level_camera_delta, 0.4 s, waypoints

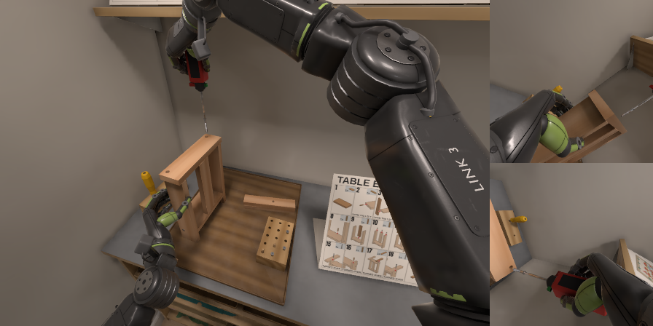R -127 123 562, 16 72 68, -99 9 14, 36, tips 15 21 124, 21 72 125, 4 71 125, -13 70 122, -27 69 109. L -188 411 377, 40 -1 92, 92 1 -40, 53, tips 15 -12 124, 21 -80 125, 4 -81 125, -13 -81 122, -27 -76 109. Base. Head -13 38. Camera 637, 0 61 79, 100 0 0

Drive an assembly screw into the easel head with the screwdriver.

R502499499500500500485t501540485i500477493m500488496r501496499l500499500 L500501500500500500485t503447480i500531493m500517496r499508499l500500500 B500500500
